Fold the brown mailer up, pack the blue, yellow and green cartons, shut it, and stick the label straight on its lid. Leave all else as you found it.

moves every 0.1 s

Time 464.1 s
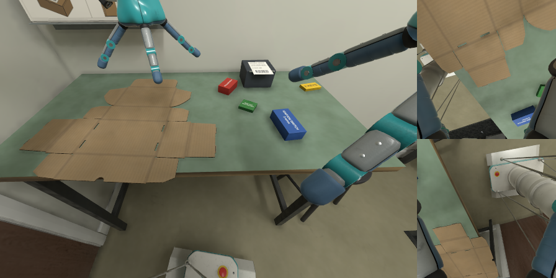C548 R539525271501600500412500453126t500397601i602500602m500602602r396500600e610475277 L472535335500600500467501595126t500601604i599500606m500402607r402500607e406483302 E508548

R490525492500495500500 L484514504501495500500t500496503i486500510m500505504r505500504
R490525492500495500500 L484514504501494500500i496500502m500497497r497500497
R490525492500496501500 L483515504500494500500t500492505m500504502r504500502
R490525492500496501500 L483515503500495500500t500497501i500500499m500501499r501500499
R490525492501495500500 L484514503500495500500t500494504i497500502m500501499r501500499
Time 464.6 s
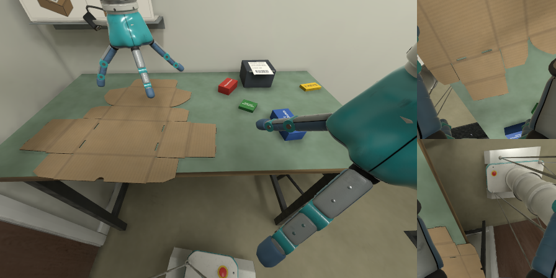C548 R533541267500600499417500445126t500397601i602500602m500602602r396500600e605486278 L463545338500600500457500590126t500593609i591500611m500408612r408500612e401486299 E508548

R490525492501495500500 L483514504500494500500t500496503m500498497r498500497
R490525491500495500500 L483515504500494500500t500495504i495500504m500497496r497500496
R490526491500495500500 L484515503500494500500t500495504i496500503m500497496r497500496
R490525492500495500500 L484514504501495500500t500496504i494500504m500485486r485500486
R490525492500496500500 L484514504501495500500t500496504i496500503
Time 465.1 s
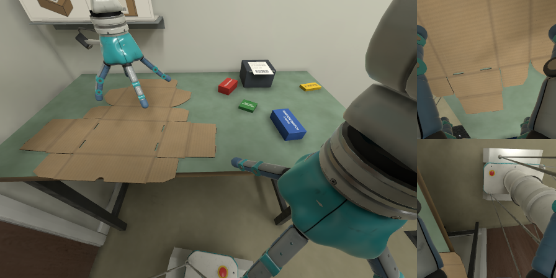C548 R528554263501600500422500438126t500397601i602500602m500602602r396500600e598496277 L455553340501600500448501585126t500587614i586500615m500410614r410500614e396490296 E508548

R490525492500496500500 L484515504500494500500t500495504i494500504
R490525492500495500500 L483515504500494500500i496500502m500499499r499500499
R490525492500495501500 L484514504500495500500t500490505i487500506m500508508r508500508
R490525492501495501500 L484514503500495500500t500495502i496500502m500500501r500500501
R490525492501495500500 L484515503500494500500t500495502i497500502m500508505r508500505
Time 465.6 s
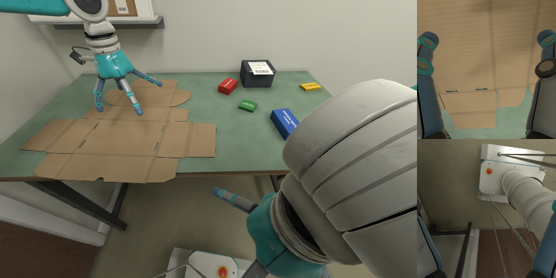C548 R523569259500600499428500431126t500397601i602500602m500602602r396500600e591505275 L446562343500600500440501580126t500579620i576500621m500401606r401500606e394493293 E508548

R492525493500496500500 L484515504500495500500t500499501m500507505r507500505
R493524495500497500500 L486516504500495500500m500509505r509500505
R495522497 L490519502m500511507r511500507
R497522498 L494522501501498500500t500501499i502500499m500511507r511500507
R498521499 L497522500t500502499i501500500m500510507r510500507
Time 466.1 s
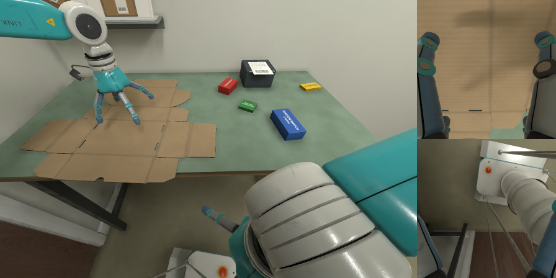C548 R519584256501600500432500427126t500397601i602500602m500602602r396500600e586512272 L438574345501600500433501574126t500577621i576500621m500414615r414500615e394498291 E508548

R499521499 L499520500t500493502i489500504m500509504r509500504
R499520497 L500516499t500501500i501500499m500502501r502500501
R499518495 L500512499t500499500i497500501m500503502r503500502
R499514492 L500510499t500494502i488500503m500514506r514500506
R500510490 L500508500t500501499i504500498m500502501r502500501
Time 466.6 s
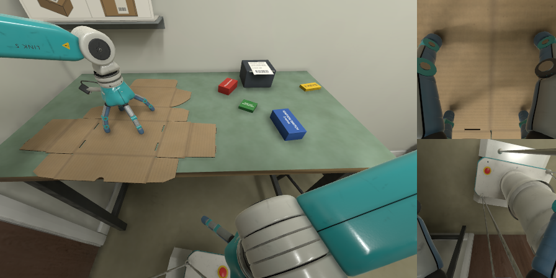C548 R518595255501600500432500427126t500397601i602500602m500602602r396500600e585517268 L438583345501600500433500574126t500575621i573500622m500423620r423500620e397502290 E508548

R500506491 L500505499t500503499i505500498m500499500r499500500
R500504494 L500507499500500500500
R499501498 Lt500503499i505500498m500496499r496500499
Lt500502499m500497499r497500499
hold
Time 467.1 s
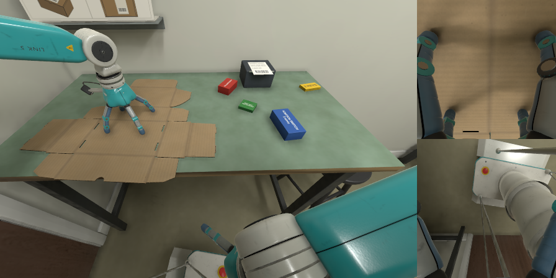C548 R518598252500600500432500427126t500397601i602500602m500602602r396500600e584519267 L438584345500600500433500574126t500577621i577500621m500423621r423500621e398502291 E508548

hold
hold
hold
R500499501
Lm500499500r499500500
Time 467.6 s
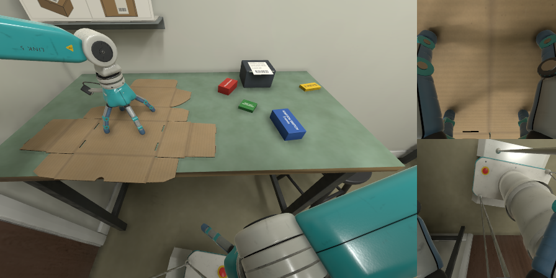C548 R518598252500600500432500427126t500397601i602500602m500602602r396500600e584519266 L438584345500600500433500574126t500578620i578500620m500422620r422500620e398502291 E508548

hold
hold
hold
Lt500500501i501500500
Lt500499501
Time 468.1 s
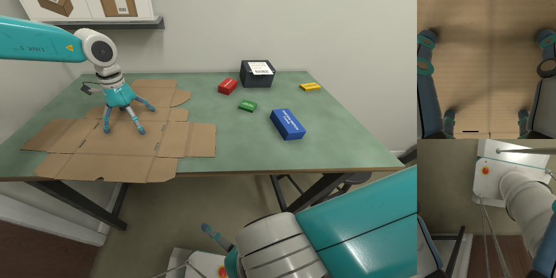C548 R518598252500600500432500427126t500397601i602500602m500602602r396500600e584519267 L438584345500600500433500574126t500578620i578500620m500422621r422500620e398502291 E508548

R500499500 Lr501500500
hold
Lm500500499
hold
Lt500499500i500500499
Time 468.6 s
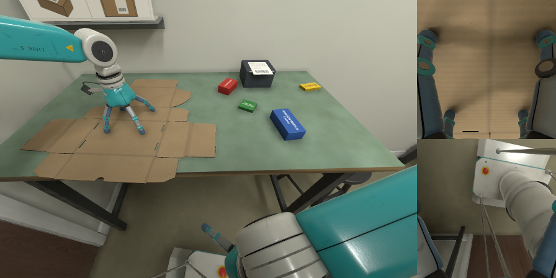C548 R518598252500600500432500427126t500397601i602500602m500602602r396500600e584519266 L438584345500600500433500574126t500578620i578500620m500422620r422500620e398502291 E508548

Li499500500m500500501
L499507497
L502508496m500499500
L506509493t500495502i494500503m500505502r507500503
L512511489499499500500t500492503i489500504m500509503r511500504
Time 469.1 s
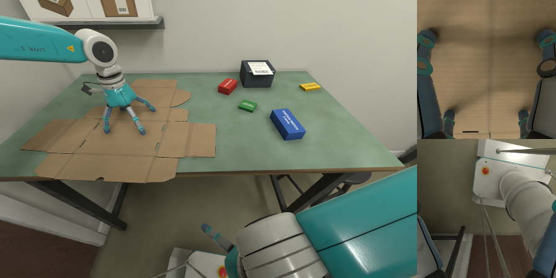C548 R518598252500600500432500427126t500397601i602500602m500602602r396500600e584519267 L439584345500600500432500574126t500579620i578500620m500422620r422500620e398503291 E508548

L519512485i490500504
L525513481499499500500t500491504i488500505m500510504r511500505
L528514478499499500500t500489505i485500506m500513505r514500506
L530514476499499500500t500488505i483500507m500515506r516500506
L532515475499499500500i484500506m500514505
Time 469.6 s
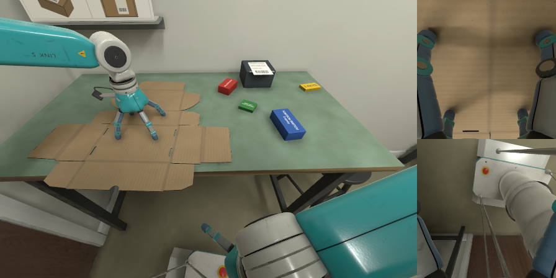C548 R518598252501600500432500427126t500397601i602500602m500602602r396500600e584519267 L451584339500600501431499572126t500577621i578500620m500422620r424500621e401505291 E508548

L532515474t500491503i486500505m500512504r513500504
L532516474498498500500t500493502i489500504m500509503r509500503
L532517474t500495502i492500503m500505502r506500502
L532517473499499501500t500496502i493500503m500506503r505500502
L531517474499499501500t500497502i494500503m500504503r503500502
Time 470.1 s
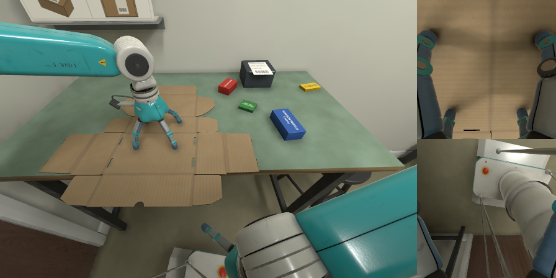C548 R518598252501600500432500427126t500397601i602500602m500602602r396500600e584519267 L467583329501600501429500570126t500577621i578500620m500424620r425500621e407508292 E508548

L530518475498498501500t500498501i496500502m500503502r502500501
L526518477t500498501m500502502r501500501
L521518480499499501500i497500502m500501501r501500501
L515518483r501500501
L511517486t500497502i497500502m500501501
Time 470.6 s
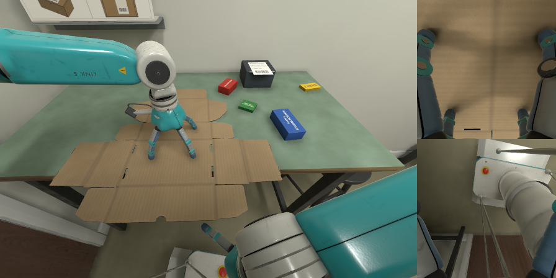C548 R518598252501600500432500427126t500397601i602500602m500602602r396500600e584519267 L478583322501600501427501568126t500580619i579500619m500423621r423500621e414511292 E508548

L506517489t500497502
L503517491
Lr501500500
hold
hold
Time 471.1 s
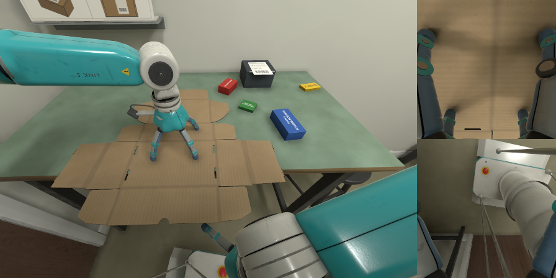C548 R518598252501600500432500427126t500397601i602500602m500602602r396500600e584519267 L480583321502600500427501569126t500580619i579500620m500423621r423500621e415511292 E508548

hold
Lt500495502i495500502m500502501r503500502
Lt500494502i494500502m500503501r504500502
Lt500493503i493500503m500504502r505500503
Lt500492504i491500504m500506503r507500503
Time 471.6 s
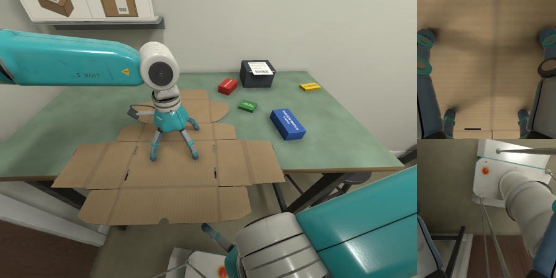C548 R518598252501600500432501427126t500397601i602500602m500602602r396500600e584519267 L480583321502600500427501569126t500581619i579500619m500424621r423500620e415511292 E508548

Lt500488505i486500506m500512505r513500505
Lt500487505i483500506m500514505r515500505
R500496502 Li484500506m500513505r514500505
R499491504 Lt500489505i485500506m500512505r513500505
R499484505 Li486500506r512500505
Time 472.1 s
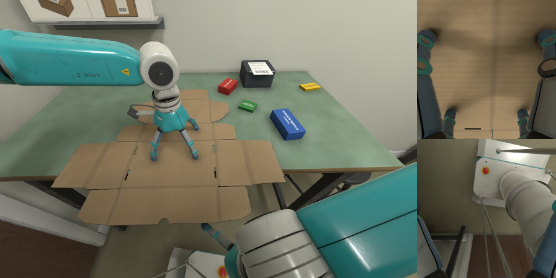C548 R518596253500600500432500427126t500397601i602500602m500602602r396500600e584518268 L480583321502600500427501569126t500580619i579500620m500424621r424500621e415511292 E508548

R499476504
R499471505 L501517493t500490504i487500505m500510504r511500504
R500469509500501500500 L500516493t500492503i490500504m500508503r508500503
R500470514 Lt500493503i492500503m500505502r506500502
R500473520r495500494 Lt500494503i494500503m500504502r504500502
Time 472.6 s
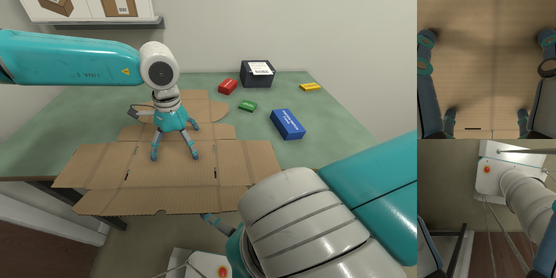C548 R517583255501600500432500427126t500397601i602500602m500602602r399500603e586511273 L480583321502600500427501569126t500580619i579500620m500424621r424500621e415511292 E508548

R500477525r494500493 L499515493
R499482529r494500492 Lt500493503i492500504m500506502r506500503
R499488532r493500490 L499514494
R499493534r493500490 Lt500494503i493500503m500504502r505500502
R499499533r492500489 Li494500503
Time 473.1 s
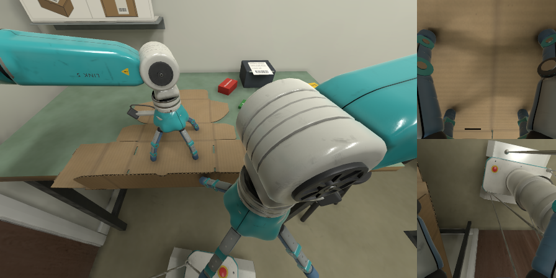C548 R517574268501600500432500427126t500396600i604500600m500604600r398500603e587503278 L480583321501600500427501568126t500580619i579500620m500424621r423500621e415511292 E508548

R499504531r492500488 L498513494t500493503i492500504m500506503r506500503
R500508526r491500488
R500509521r492500489 Lm500505502
R499510517r493500490 L498512495t500495503i493500503m500504502r505500502
R500512515 Lt500495502i495500502m500503501r504500501
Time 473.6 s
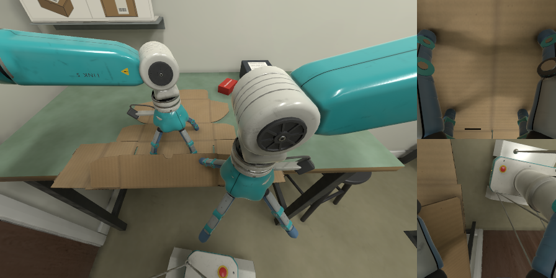C548 R517577282500600500432500427126t500396600i604500600m500604600r396500600e585503278 L480583321501600500427501568126t500579620i579500620m500424621r423500621e414511292 E508548

R500512513 L497512495t500496502m500502501r503500501
R501512512r493500489 Li496500502r502500501
R501510512 Lt500495502i494500503m500504502r505500502
Lt500493503i491500504m500507503r508500503
R500506509
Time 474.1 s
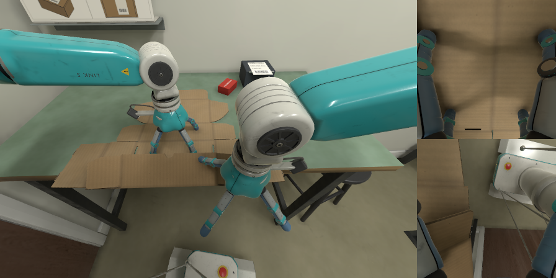C548 R516580284497600503434500425126t500395600i604500600m500604600r395500599e586504278 L479583321501600500427501568126t500579619i578500620m500424621r423500620e414511292 E508548

hold
Lt500492504i490500504m500509504r509500504
R501500504 Li489500505r510500504
R501493497 Lt500491504
R501486487 Lt500492503i490500504m500508503r509500503
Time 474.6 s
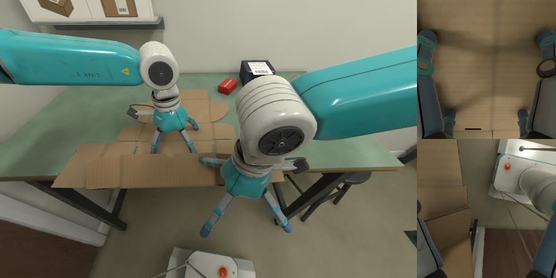C548 R517579283498600502433500426126t500395600i604500600m500604600r395500599e586503278 L479583321501600500427501568126t500579620i578500620m500424621r423500621e414511292 E508548

R502483475 Lt500493503i492500503m500506503r507500503
R506486467 Lt500495502i494500502m500504502r505500502
R511494465 Lr504500502
R517501473t500501501i498500502m500498502r500500499
R522505485t500503503i495500505m500495505r504500504 Lt500494503i493500503m500505502r506500503
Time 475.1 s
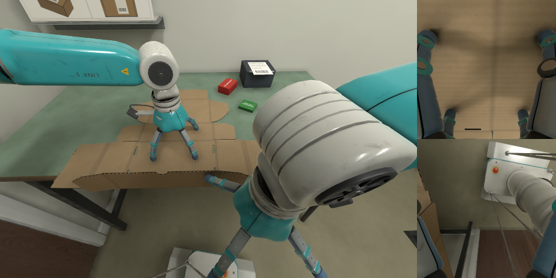C548 R521574267500600501431501427126t500395599i604500601m500604601r395500599e591504276 L479583321501600500427501568126t500579620i578500620m500424621r423500620e414511292 E508548

R526507495t500506507i490500510m500490510r509500510 Lt500493503i492500504m500507503r507500503
R527508500t500510510i483500514m500483514r516500515 Li491500504r508500503
R525507506499498500500t500498498i505500495m500505495r497500497
R523506511499495500500t500498498i508500492m500508492r497500496 Li492500504r507500503
R519504519500493500500t500502502i500500499m500500499r506500504
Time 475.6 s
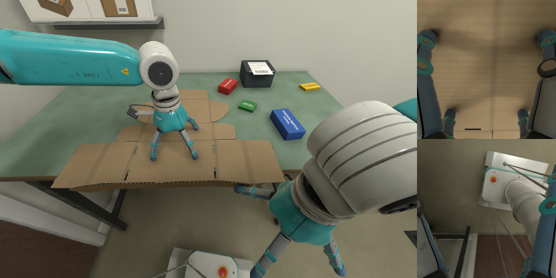C548 R535578268500600500434500425126t500400605i595500610m500595610r402500607e603501272 L479583321501600500427501568126t500579620i578500620m500424621r423500620e414511292 E508548

R512501527500491500500t500500499i506500494m500506494r497500497
R505499531500489500500t500505505i494500505m500494505r507500506
R499499532500488500500t500498497i506500494m500506494r492500492 L498512495500500501500t500494503m500506503r506500503
R493500531500486500500r492500492 Li493500503m500505502
R488501530500485500500r489500489 Lt500495502i494500502m500504502r505500502
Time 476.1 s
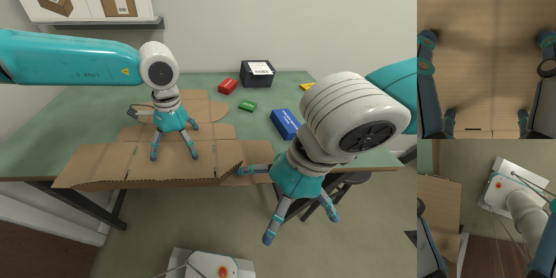C548 R537579284500600500452500412126t500402606i597500607m500597607r404500609e602494276 L479583321501600500427501568126t500579620i578500620m500424621r423500621e414511292 E508548

R483502526500485500500i503500497m500503497r491500490 Lt500496502i495500502m500503501r504500502
R479504521500484500500r494500493 Li496500502m500502501r503500501
R478505515500485500500t500499499 Li495500503m500503502r504500502
R479505507500486500500 Lt500494502i493500503m500505502r506500502
R482504501500488500500 Lt500494503r506500503
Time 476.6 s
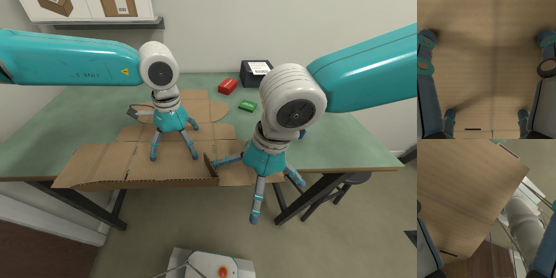C548 R527581294500600500479500402126t500401605i598500606m500598606r397500602e589494281 L479583321501600500427501568126t500579620i579500620m500423621r423500620e414511292 E508548

R486503498500491500500r498500497
R491502497500494500500 Lt500493503i492500504m500506503r507500503
R496501498r499500498 Lt500492504i490500505m500508504r509500504
Rr499500498 Lt500492503i490500504
Rr499500498 Lt500493503i491500504m500507503r508500503
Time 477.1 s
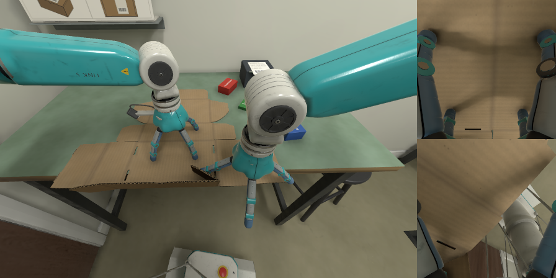C548 R522582293500600500489500401126t500401605i598500606m500598606r398500603e585495282 L479583321501600500427501568126t500579620i578500620m500424621r423500621e414511292 E508548

Rr499500498 Lt500494502i493500503m500505502r506500502
Rr499500497 Lt500495502i495500502m500504501r504500501
Rr499500497 Lt500496502i496500502m500502501r503500501
R504499503500499500500r499500496 Li494500502m500504502r504500502
R509498507500498500500r499500496 Lt500492504i490500504m500508504r509500504
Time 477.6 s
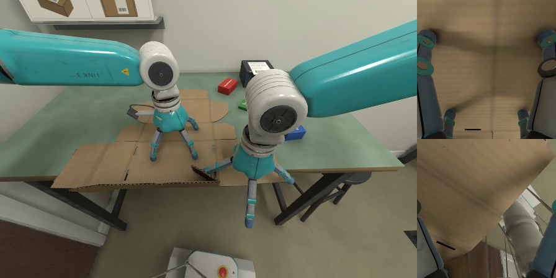C548 R523582293500600500489500401126t500401604i598500606m500598606r400500605e586495282 L479583321501600500427501568126t500579619i579500620m500423621r423500620e415511292 E508548

R517496511500498500500r498500495 Lt500491504i488500505m500510504r510500505
R523495512500497500500i501500499m500501499r496500495 L498511495
R526495511r498500498 Li490500505m500509504r509500504
R525496510500498500500t500503502i499500501m500499501 L498509495t500493503i491500504m500507503r508500503
R518496510r499500500 L498503495t500495502i493500503m500505502r506500502
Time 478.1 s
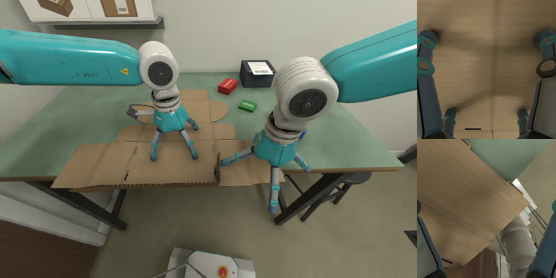C548 R534581299500600500493500400126t500401604i598500606m500598606r400500605e595491281 L479583321501600500427501568126t500578620i578500620m500424621r423500621e414511292 E508548

R510496511500498500500t500505503i496500503m500496503r502500501 L497495495i494500502m500504502r505500502
R504495512500498500500r503500503 L496485497t500498501i497500501m500501501r502500501
R502495512500498499500t500504503i495500503m500495503r506500504 L495476501500499500500t500503498i503500498m500496498r497500498
R502496513500498499500t500504504i496500503m500496503r506500504 L489476506500498500500t500505498i507500497m500493497r493500497
R501496512500498500500t500504504i495500504m500495504r505500504 L481483510500496500500t500503499i504500498m500496498r496500498
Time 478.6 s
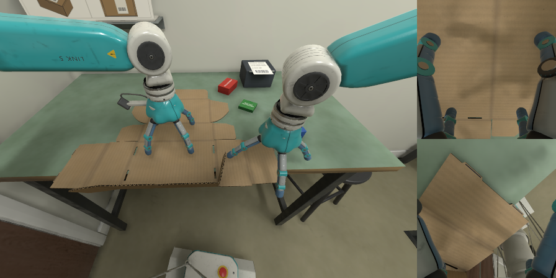C548 R538579305501600500496500400126t500406608i593500610m500593610r404500608e595489281 L477576320501600500426501568126t500576621i574500622m500425622r426500622e410507293 E508548

R498496510500498500500t500503503i496500503m500496503r505500504 L474489514500495500500t500505497i507500496m500494496r493500496
R496496508501498500500t500502501i496500502m500496502r504500503 L469493516500494500500t500502499i503500499m500498499r498500499
R493497505t500510506i485500508m500485508r516500509 L467495517500494500500t500506496i507500496m500494496r493500496
R490497502500499500500t500506504i498500501m500498501r503500501 L467495517500494500500t500501499i502500499m500498499r498500499
R488497500i497500503m500497503r503500502 L468494517500494500500t500506495i506500495m500493495r493500495
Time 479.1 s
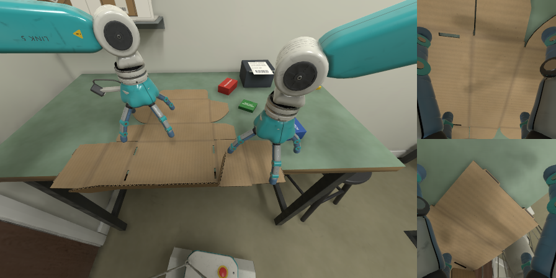C548 R536577310500600500500500400126t500414614i583500616m500583616r416500616e592489282 L462572329500600500420501560126t500582618i582500618m500418618r418500618e400503291 E508548

R487497499500499499500i498500501m500498501r504500502 L467495517500494500500t500501499i501500499m500498499r498500499
R487497499t500509504i483500507m500483507r519500508 L467495517500494500500t500507495i507500495m500493495r493500495
R486497499t500503503i495500504m500495504r504500503 L467495517500494500500t500503498i503500497m500497497r497500497
R487497499t500502502r501500501 L468494517501494500500t500507495i507500495m500493495r493500495
R487497499500499499500t500500501i501500501m500501501r499500501 L468495517501494500500t500502498i503500498m500497498r497500498
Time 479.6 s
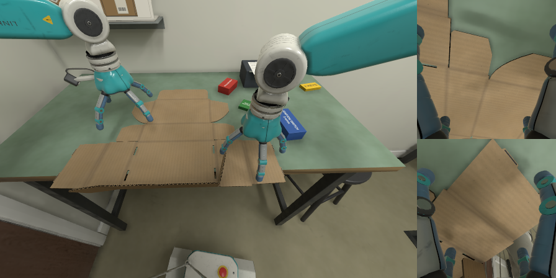C548 R529576310501600500501500400126t500421619i576500621m500576621r425500621e586489284 L444570339501600500413501550126t500588613i587500613m500413614r412500614e392499289 E508548

R487497499t500504502i498500501m500498501 L467497517500494500500t500506495i507500495m500493495r493500495
R486497499t500505503i494500503m500494503 L469499515500494500500i505500497r496500497
R487497499t500506504r504500502 L470504513500494500500t500507495i507500495m500493495r493500495
R487497499501499500500t500506503i490500504m500490504r507500503e487498503 L471509511500494500500t500503497i505500496m500496497r496500497
R487498499t500515505i476500506m500476506r523500506 L471513510500493500500t500506496i506500495m500494495r494500495
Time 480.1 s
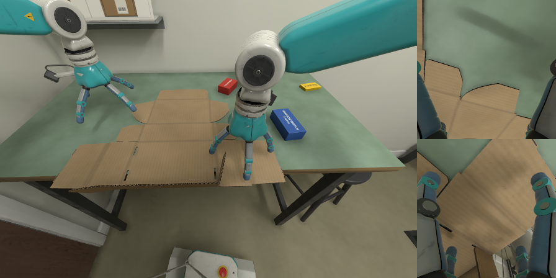C548 R521575310502600500502500400126t500426623i572500623m500572623r427500623e579489285 L425572348501600499408501539126t500597607i596500608m500403607r403500607e389497288 E508548

R487498499500499499500t500503501i496500500m500496500r505500501 L471514510501493500500i506500495m500495496r496500496
R489500498t500501499i501500498m500501498r501500499 L472514510501494501500t500506495i507500493m500494494r494500494
R490502497t500499498i506500496m500506496r497500497 L472514510501494501500
R491505497i501500498m500502498 L474514509500494500500t500504496i503500496m500497496r496500495
R492506496t500504499i498500499m500498499r503500499 L476512508500495500500r497500497
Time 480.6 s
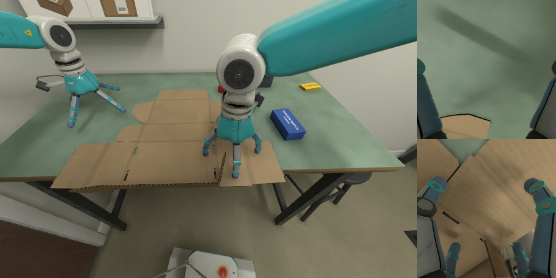C548 R515577309503600500503500400119t500433624i565500624m500565624r436500624e573491285 L409580354500600499404501527126t500602602i601500603m500398603r396500601e392500288 E508548

R494507496t500505501i496500501m500496501r504500501 L482508506501496500500
R495508496t500511501i486500502m500486502r514500502 L489505503
R497509497t500503500i499500500m500498500r501500500 L494502501t500501499
R498509498t500504501i493500501m500493501r508500501 L498499500
R500512498t500510500i484500500m500484500r517500500
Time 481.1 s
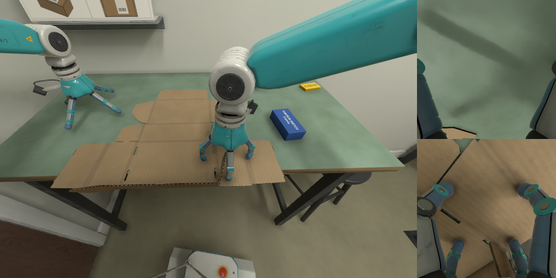C548 R512581308502600500503500400104t500440624i558500625m500558625r444500624e571494284 L403583356501600500403501524126t500604600i602500603m500398603r396500600e394501290 E508548

R501515498t500498499i504500498m500504498r493500499
R503516498i508500498m500506498r491500499
R503517498t500492498i511500498r489500499
R503517498t500494499i510500499m500508499r488500500
Rt500498500i511500499m500507499r486500500
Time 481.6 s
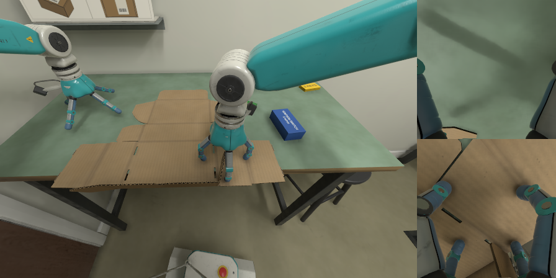C548 R511581308500600500503500400108t500438623i555500623m500560623r446500622e571495284 L403583356500600500403500524126t500604600i602500603m500398603r396500600e394501290 E508548

Rt500500501i512500499m500503500r484500500
Ri513500498m500499500r482500499
Rt500501500i515500498r480500499
Ri516500498r479500499
Ri517500497r477500498 L500500502
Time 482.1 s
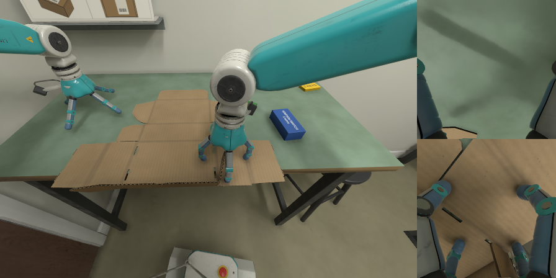C548 R511581308499600500503500400111t500438623i555500624m500563623r446500623e571495284 L403583356500600500403500524126t500604600i602500603m500398603r396500600e394501290 E508548

Ri518500497m500499501r476500498 L500501504
Ri520500496r475500496
Ri521500496
Ri522500495r474500494
Ri523500495r473500494
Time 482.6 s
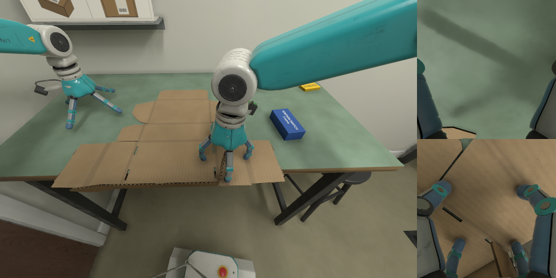C548 R511581308499600500503500400110t500438623i556500624m500562623r445500624e572494284 L403584357500600500403500524126t500605600i602500603m500398603r396500600e396501291 E508548

Ri524500494r472500493
R504517498500500495500i525500493r475500493
R506513498502500498500i525500493r504500500
R506510497504500499500t500502501i499500501m500496502r502500501
R506506497506501499500t500509502i477500507m500486503r510500505
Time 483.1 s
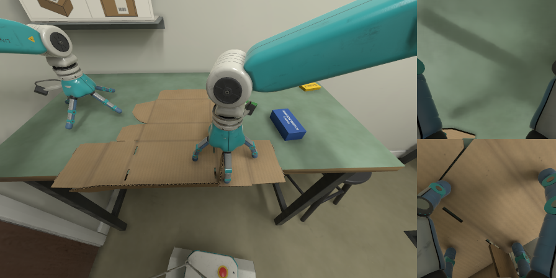C548 R511581308502600502503502400112t500438623i577500619m500563622r425500620e570494284 L403584357500600500403500524126t500605599i602500603m500398603r396500600e396501290 E508548

R506504497508500499500t500520501i460500507m500471501r521500506 L501499500
R506503498509500499500t500530499i449500500m500456496r538500506 L503499499
R505503499510500499500m500458496r534500504 L506502498
R504504501511500499500t500509499i478500496m500472498r526500503 L510505497
R504504500510500498500t500475500i530500499m500529501r493500497 L516507496
